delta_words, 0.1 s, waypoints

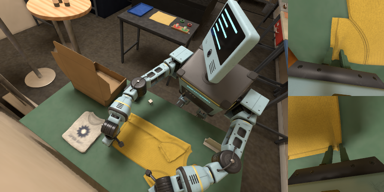R -110 885 268, -2 100 0, -49 -1 -87, 21. L 159 885 18, 0 100 0, 85 0 53, 22. Base. Camera 900, 8 81 58, 99 -10 0

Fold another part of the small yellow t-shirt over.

R down 4 away 1 tipright 1 close 3 L right 2 down 4 away 1 tipright 1 close 4 B500500500
